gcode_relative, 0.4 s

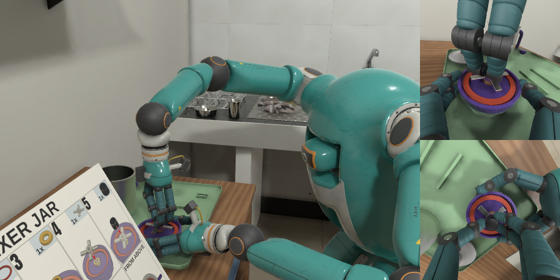R 580 48 71, 0 0 -100, -35 94 1, 12, tips 0 -14 144, 12 14 146, -12 15 146. L 574 57 38, 61 -75 -26, -77 -64 7, 95, tips 0 57 146, 12 -56 147, -12 -54 147. Base. Camera 669 868 533, -24 -92 -32, -97 25 0

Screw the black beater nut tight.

T1 G91 G1 X-0.6 Y-0.2 Z-0.1 A0.0 B0.1 C-9.4 S0.0
T1 M100 (middle) 0.0 -1.0 -0.9
T2 G91 G1 X0.0 Y0.0 Z0.0 A0.0 B0.0 C0.0 S80.6
